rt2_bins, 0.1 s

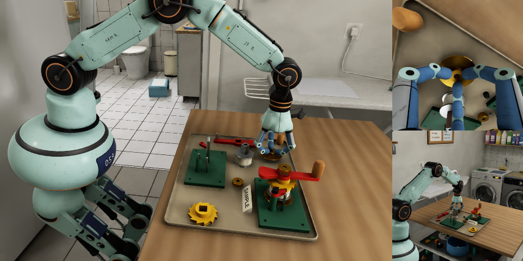R 589 -14 28, 0 0 -100, -1 -100 0, 20, tips 0 -19 133, 15 8 133, -15 9 133. Base. Camera 437 -735 479, -10 87 -48, 99 13 2

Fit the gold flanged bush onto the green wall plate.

0 116 124 143 128 128 127 246 128 128 128 128 128 128 128 128 128 128 128 128
